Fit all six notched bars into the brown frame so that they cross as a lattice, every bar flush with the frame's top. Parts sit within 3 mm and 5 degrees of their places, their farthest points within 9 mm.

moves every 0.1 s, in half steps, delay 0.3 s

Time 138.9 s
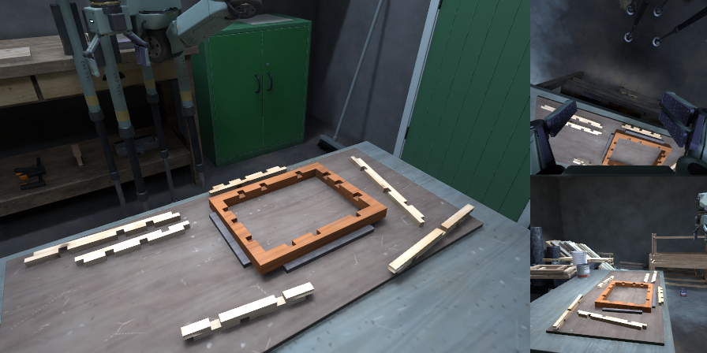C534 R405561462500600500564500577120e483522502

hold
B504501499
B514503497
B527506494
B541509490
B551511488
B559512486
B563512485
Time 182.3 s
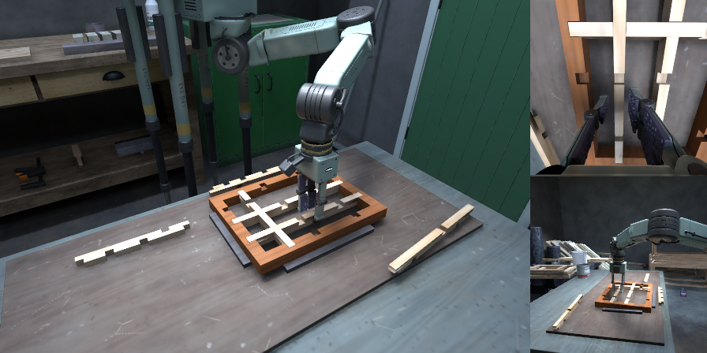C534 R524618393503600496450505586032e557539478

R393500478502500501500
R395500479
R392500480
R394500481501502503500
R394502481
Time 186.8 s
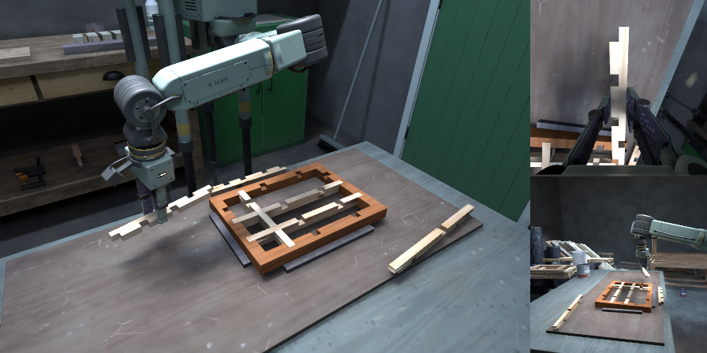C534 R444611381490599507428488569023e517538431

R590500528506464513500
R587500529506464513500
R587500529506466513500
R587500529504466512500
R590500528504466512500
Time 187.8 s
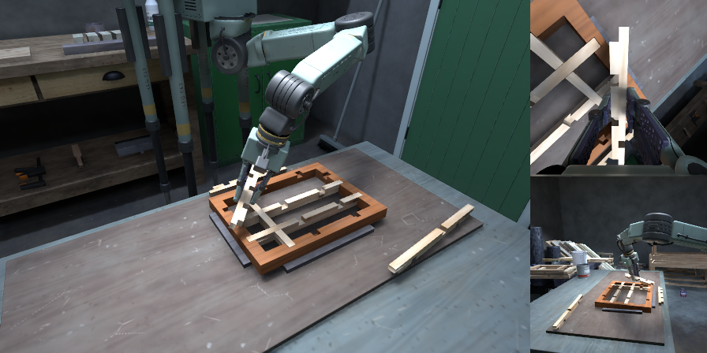C534 R490611396464593501407464512023e555542471

R590500528497464514500
R590500526497464514500
R588500528496466511500
R589502526496466511500
R578508524496470511500
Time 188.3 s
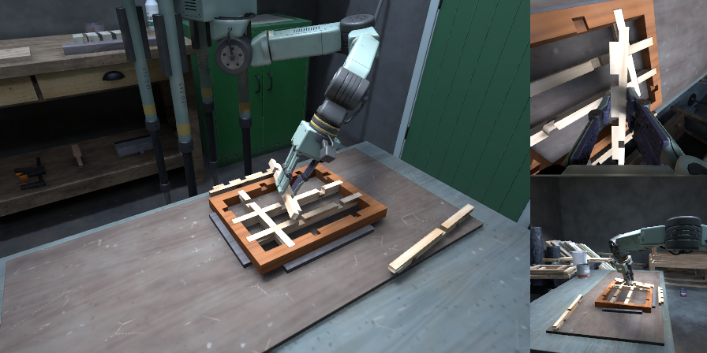C534 R514611403454588487414453483023e563546496

R565516519497474509500
R542524513496480505500
R525526507497488501500
R509518503
R504508501500498500500
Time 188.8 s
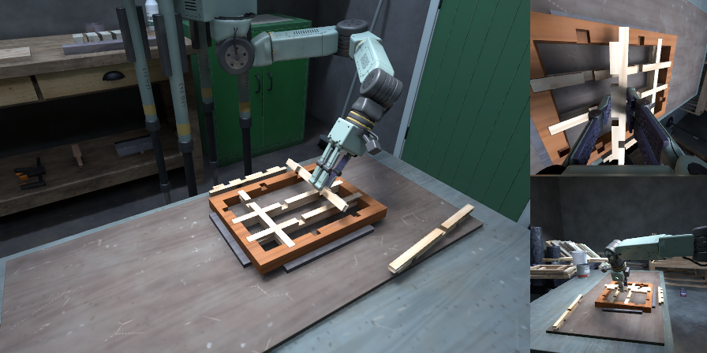C534 R534613409452582471426444463023e564552516

hold
hold
R500504500
R500510500
R501512498
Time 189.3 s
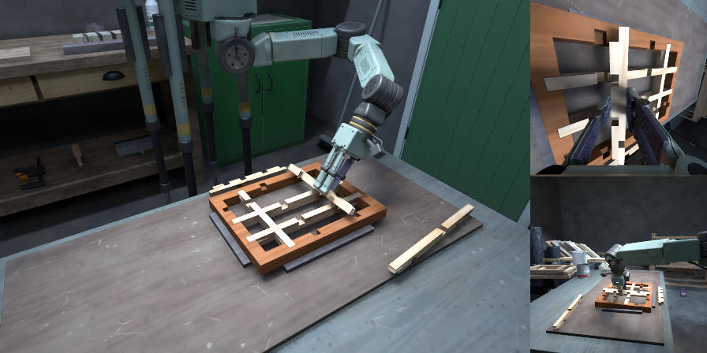C534 R536616410453582468428443461023e564555520

R499508497
R498506499
R500506500
R500506500
R500506500
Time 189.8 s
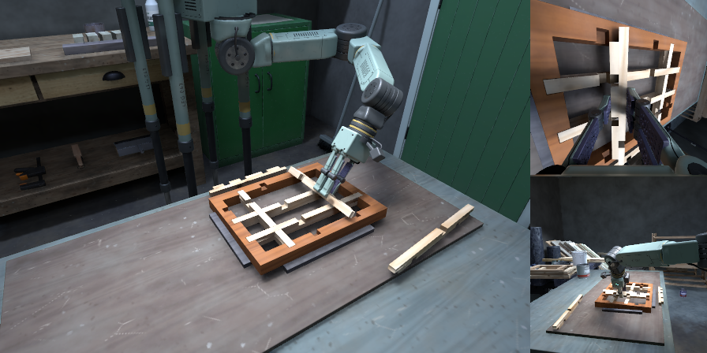C534 R536618410453582468428443461023e564556519

hold
hold
R500502500500500500519
hold
hold
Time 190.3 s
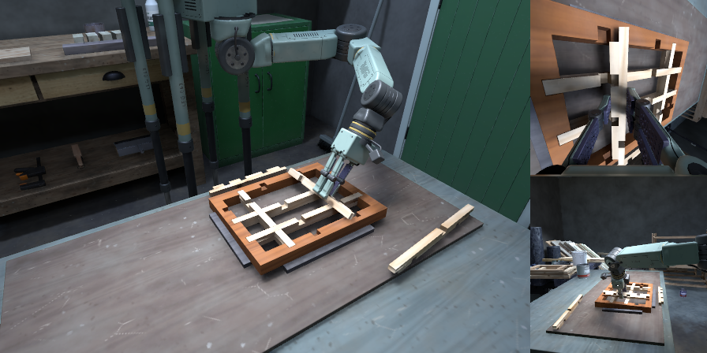C534 R536620410452582468428443461023e564556519

hold
hold
hold
R500500500501500498500
R500500500506500489500
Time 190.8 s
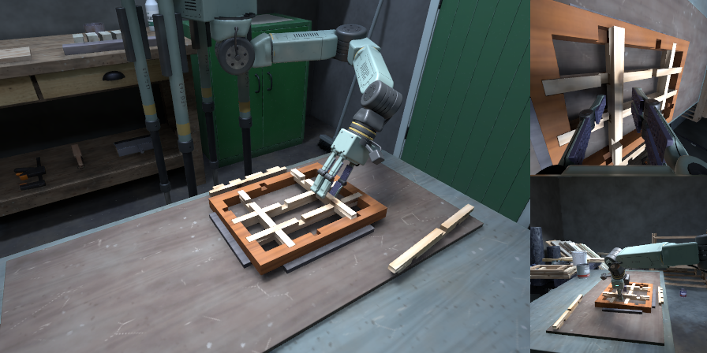C534 R536620410452582468428443461042e564557519

R498500499513500477500
R499502497517498472500
R499502497517498472500
R498502499517498470500
R498502499517498470500
R496502499517498470500
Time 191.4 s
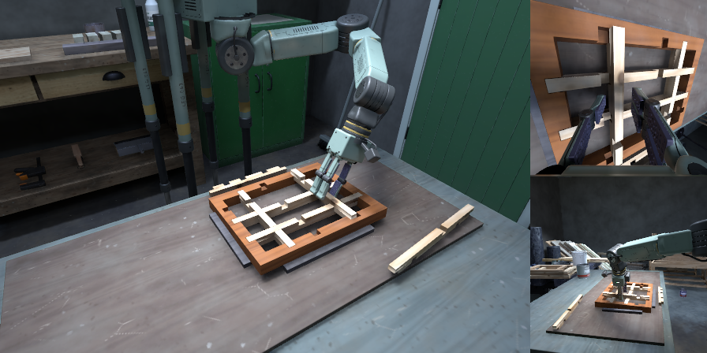C534 R535620410464590474422456456042e564547514

R498504499517500470500e486462446
R496504499517500472500e490486445
R499504497516498474500e494500451
R499502497511498483500
hold
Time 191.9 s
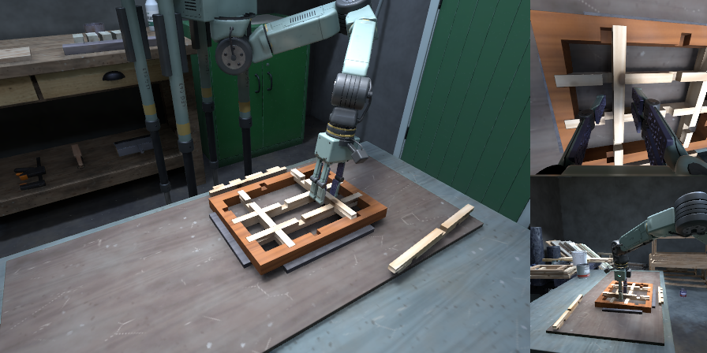C534 R535621409490599489414485451042e560532500

hold
hold
R500500500500500500460
R500500500500500500460
R502500501500500500460
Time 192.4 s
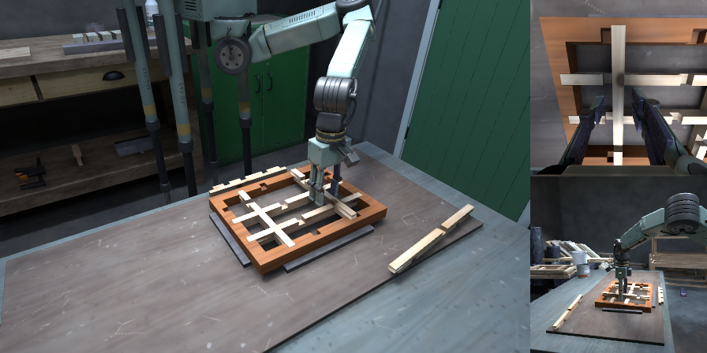C534 R535621409502600496414500449042e559532493

hold
hold
hold
hold
hold
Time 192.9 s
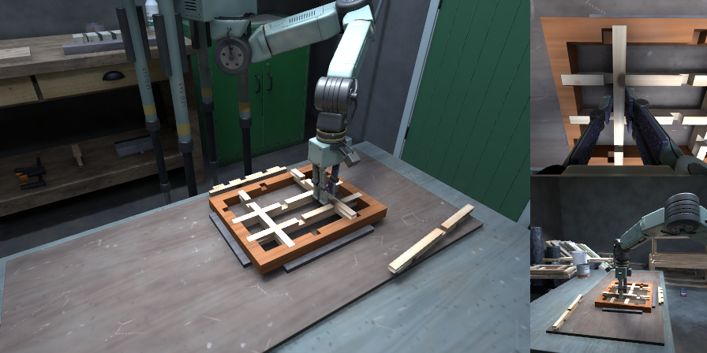C534 R535621409502600496414500449016e559532494

hold
hold
hold
hold
R505498504
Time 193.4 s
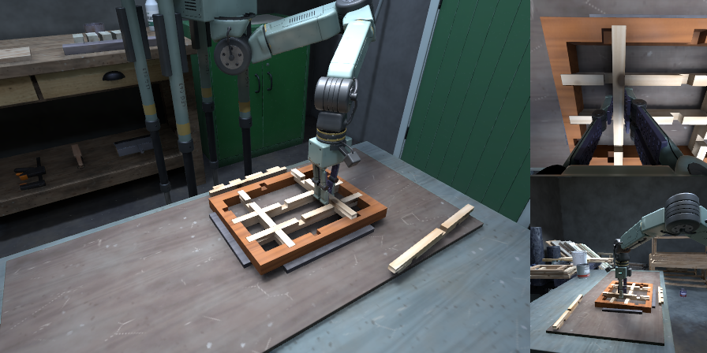C534 R535621409502600496414500449015e559532494

R511498506
R512500507
R511502506
R509504505
R508504503
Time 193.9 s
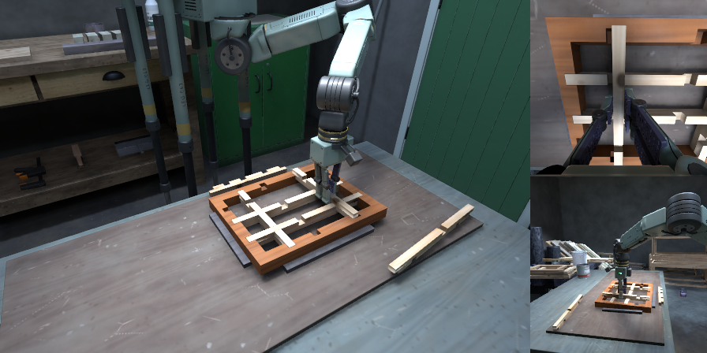C534 R536621410502600496414500449015e559532495

R506504502
hold
R501502503
R500506500
R498512499
R498516499
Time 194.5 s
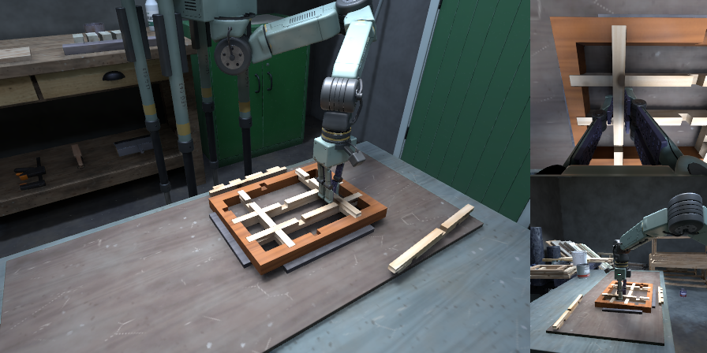C534 R538622411502600496414500450015e560533496

R500510500
hold
R500502500
hold
R500502500500500500511
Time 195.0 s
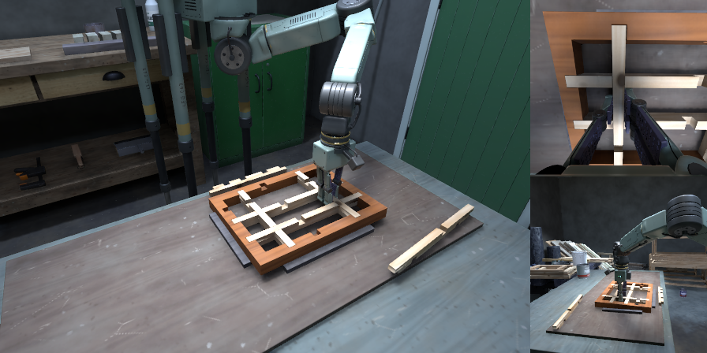C534 R538624411502600496414500449015e560534495

hold
hold
hold
R500494500
R500474500
R501452498500498500500e500496511
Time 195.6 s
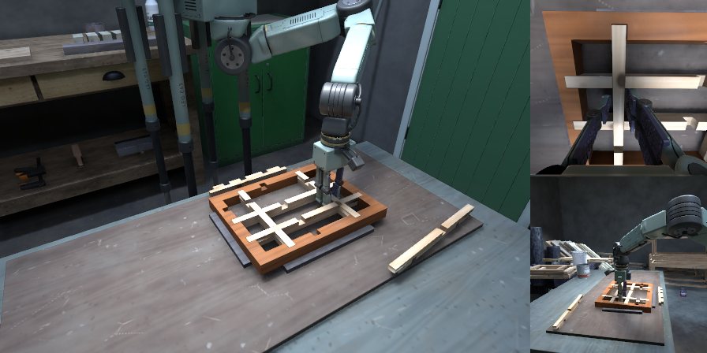C534 R538625411502600496414500449026e560534495

R506442496500486500500e504508512
R514446490502474501500
R528458482502464501500
R538474478500462500500
R544488473500460500500
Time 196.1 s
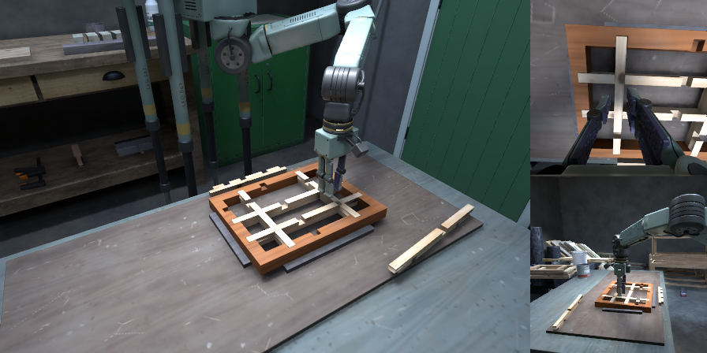C534 R539615410502600496417500444026e560533497

R546496472502460501500
R547500470502462501500
R549500471500460500500
R549500471500460500500
R549500471500460500500
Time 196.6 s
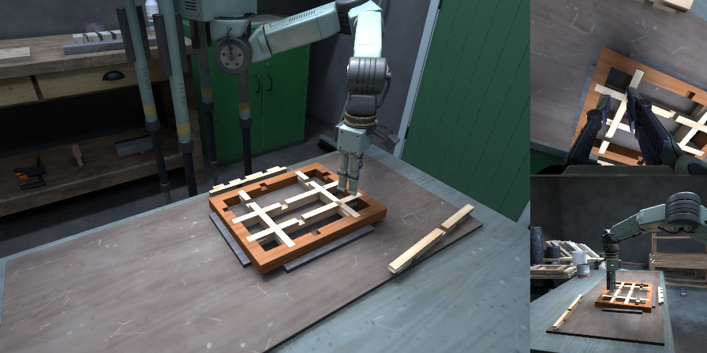C534 R549610404502600499441500419026e559531494

R547500470500462500500
R546500472500462500500
R547500470500460500500
R546500472500462500500
R549500471498460499500
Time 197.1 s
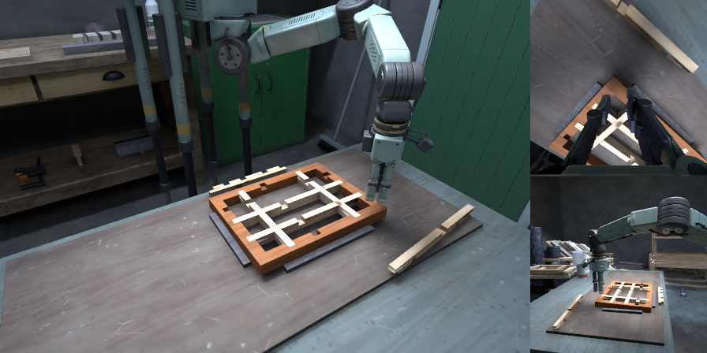C534 R562610396502600500474500403026e558533486

R547500470498462499500
R549502471500462500500
R547504470500460500500
R546508472498460499500
R546514474498460499500
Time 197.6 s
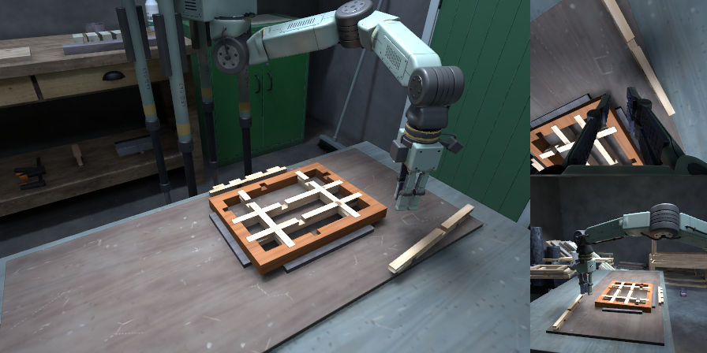C534 R574610388501600500509500400026e556537477

R544522473500462500500
R539530476500462500500
R530536481498464499500
R522536487498468499500
R511522493
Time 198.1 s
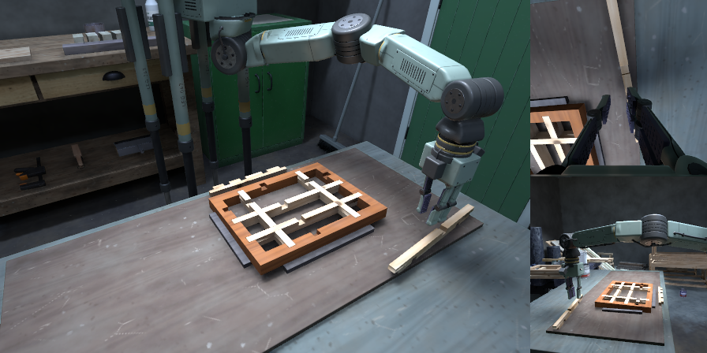C534 R586614381500600501544501410026e553543466

R503508497501494498500
hold
hold
R500516500
R500532500
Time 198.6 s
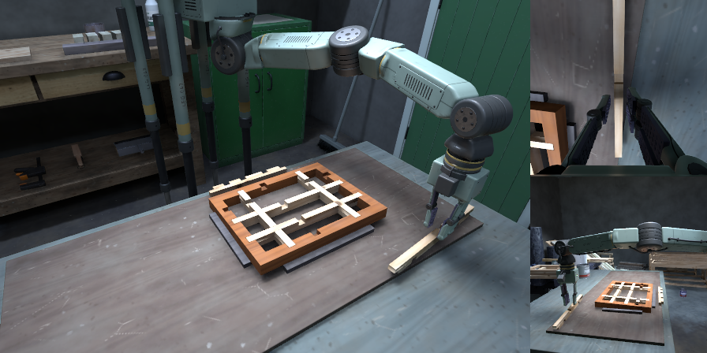C534 R590619379500600500560500420026e550549460

R500536500
R500528500498500499474
R500516500
R500510500
hold
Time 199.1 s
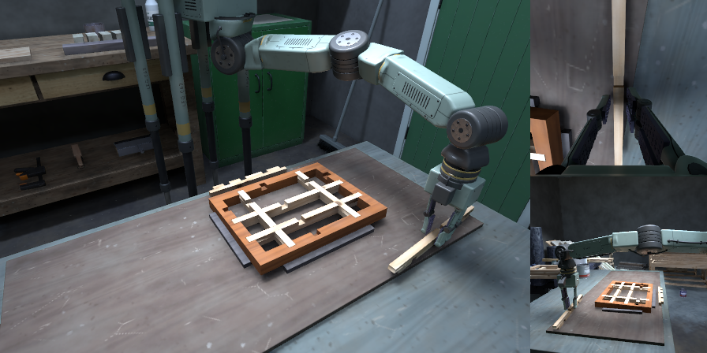C534 R590625379500600500560500420026e551552459

hold
hold
hold
R500480500
R497456501
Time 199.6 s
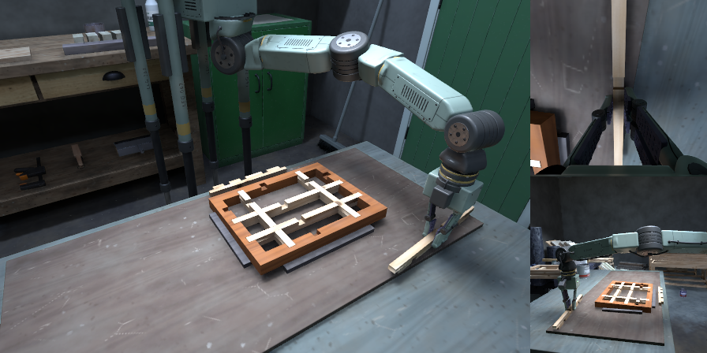C534 R590627379500600500560500420015e551553460

R487428506500506500500
R472420513502514501500
R443442528500526500500
R414474543500534500500
R401494551500538500500
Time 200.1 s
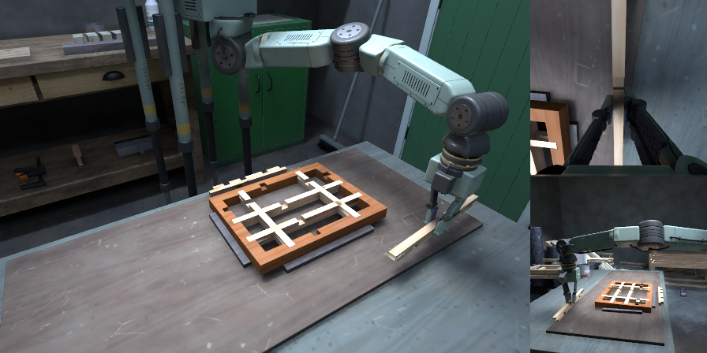C534 R588616380501600500557499418015e551548462

R398500552502540501500
R396502552502540501500
R396502552502538501500e513488553
R397500550500538500500e515504548
R397500550499540502500e510502542
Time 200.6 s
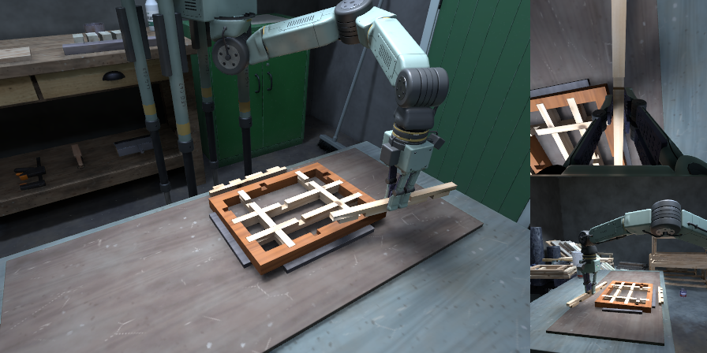C534 R565611391502600499529499404015e556534479

R394500551500540500500e505494534
R397500550500538500500e511516527
R397500550500540500500e511522521
R401502549500538500500
R405504546500536500500
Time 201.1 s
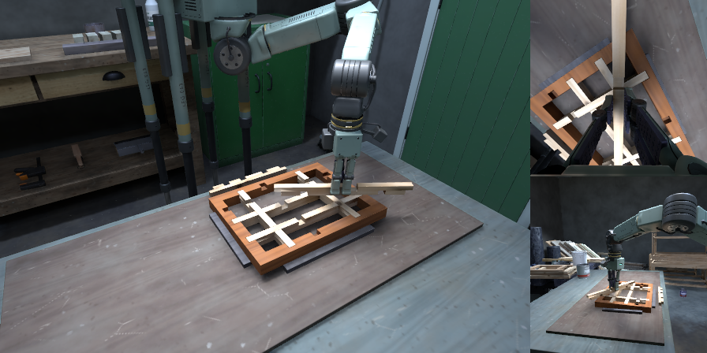C534 R538611405503600498494498400015e559531491

R408508543501534503500
R431520532501530503500
R454532522500532500500
R477524511501558498500
R490508503503590499500
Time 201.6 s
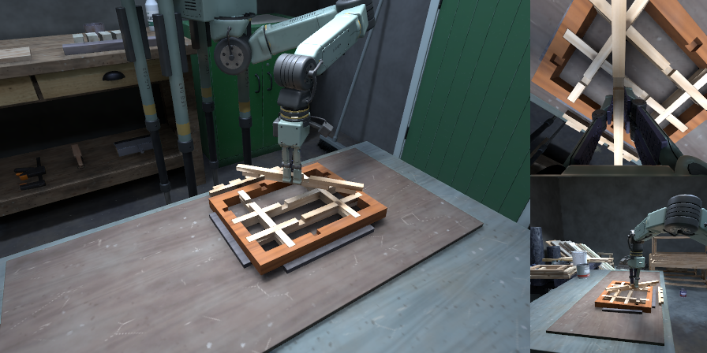C534 R513612417503600496462498408015e560533494

R500500500503610497500
R500500500501614496500
R500500500502612494500
R500500500502612494500
R501500498502612494500
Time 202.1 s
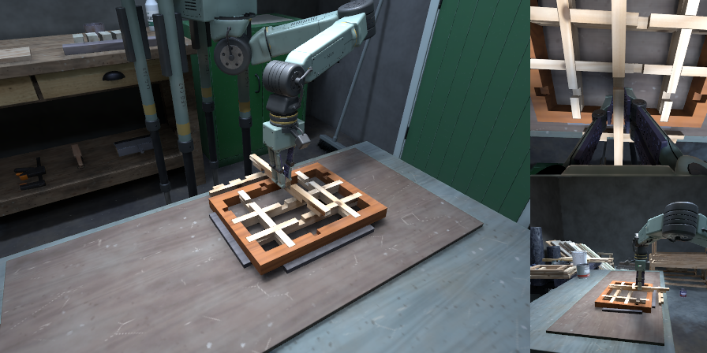C534 R509616419502600496411500455015e561537493

R500500500503612497500
R500500500503612497500
R500500500501608496500e503522499
R500506500501576496500
R500512500501544498500
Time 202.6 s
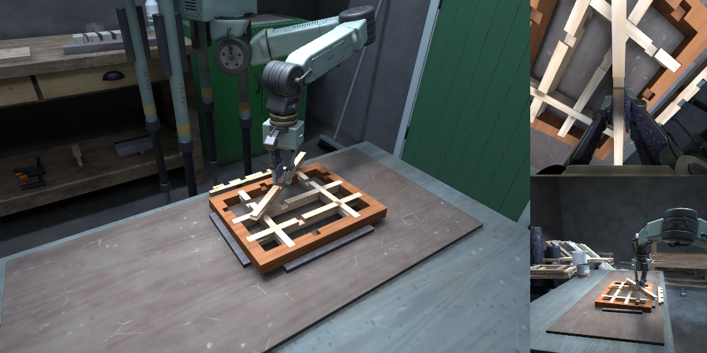C534 R509616419502600496415503552015e562541493

R500510500501518498500
hold
hold
hold
R500508500
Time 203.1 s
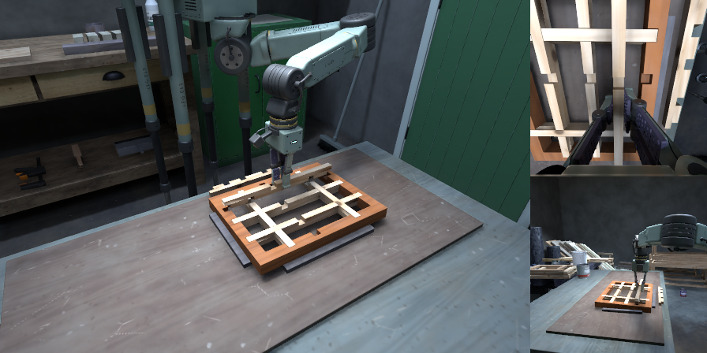C534 R509618419502600496450505586015e562545492

R500516500
R500520500
R499516502
R499510502
R500508500
R501506498
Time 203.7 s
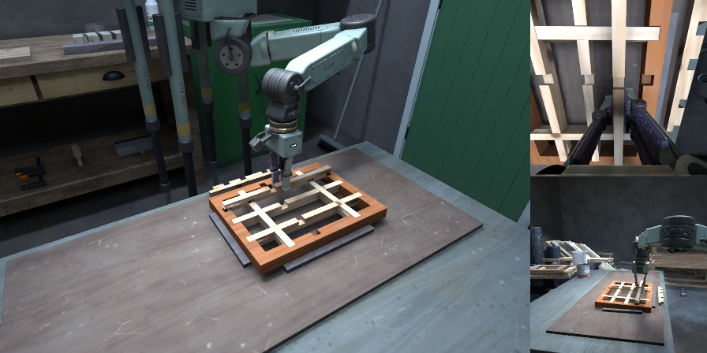C534 R509620419502600496450504586015e562546492

R501502496
R503502497
R503502497
R501504498
R500506500
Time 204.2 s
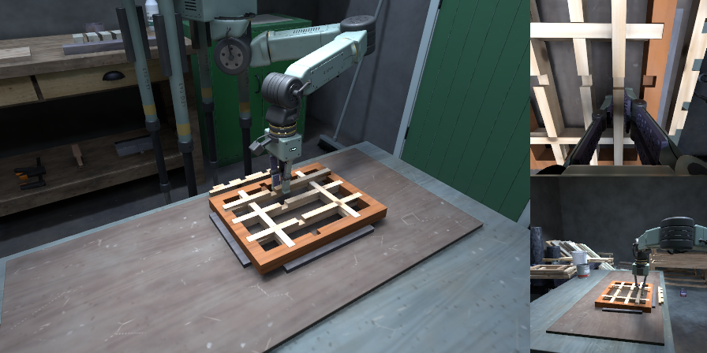C534 R509622419503600496450505586015e562547491

R500510500
R499514502
hold
R500504500
R500502500
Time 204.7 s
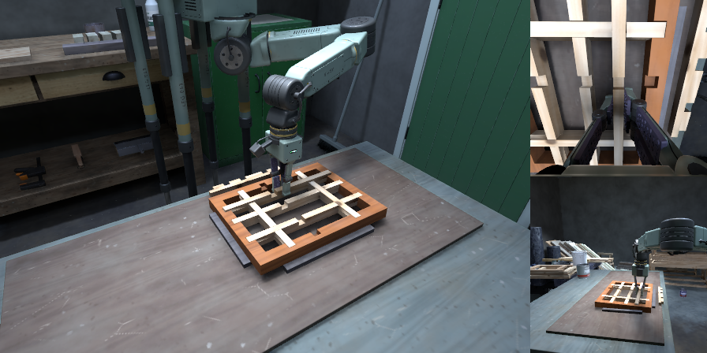C534 R509624419502600496450505586015e563548491

hold
R500502500500500500511
hold
hold
hold
R500496500500500500504
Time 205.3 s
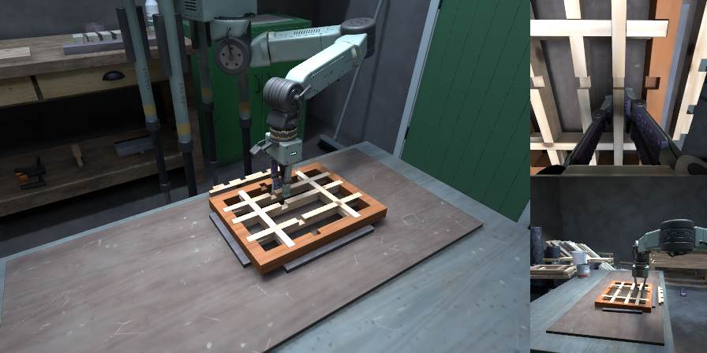C534 R509625419502600496450505586015e563548491

R500480500
R499458502
R493438508
R484432520502500501500
R466450541504500501500
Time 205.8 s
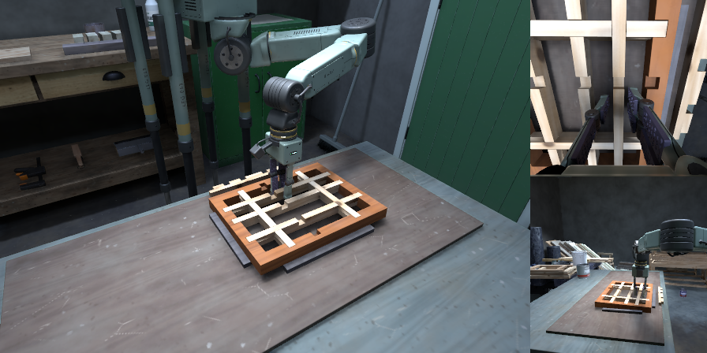C534 R509624419502600496450505586030e563548492

R449474560504500501500
R439500569504500501500
R443520564504500501500
R453536553
R467542539503500503500
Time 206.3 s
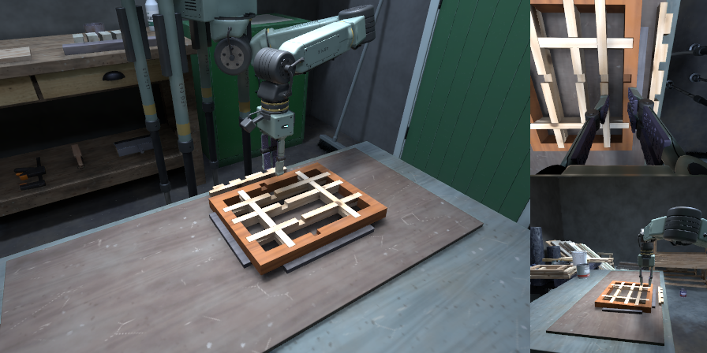C534 R502610427502600497450503586030e562540495

R478542526
R486536516
R494520506
hold
R500500500
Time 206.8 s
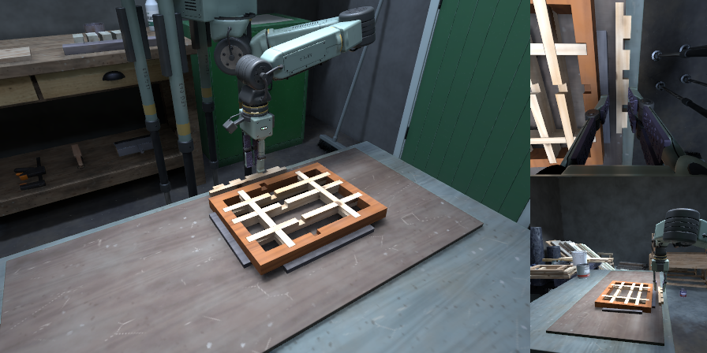C534 R491619439500600499450501586030e562542494

hold
R500502500
R499510502
R499518502
R499518502
R499516502
R497512501
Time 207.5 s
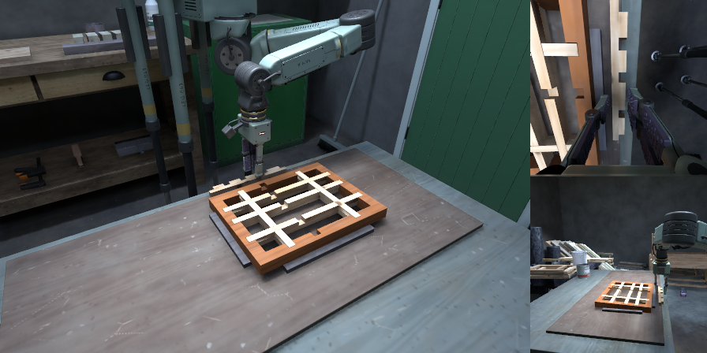C534 R491622440500600500450500586030e562543493

R498510499
R500510500
R500510500
hold
hold
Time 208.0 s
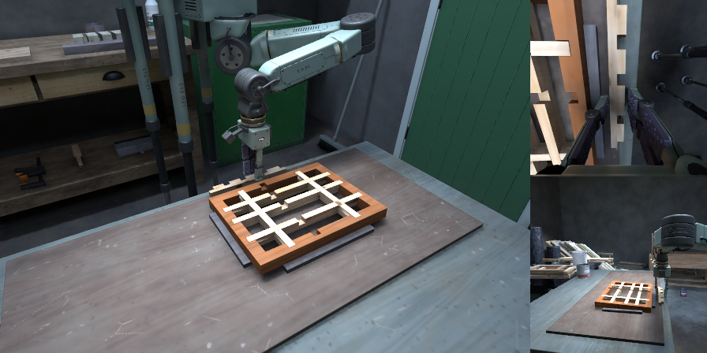C534 R490626441500600500450500586030e562545492

hold
R502500501500500500470
hold
R500500500
hold
hold
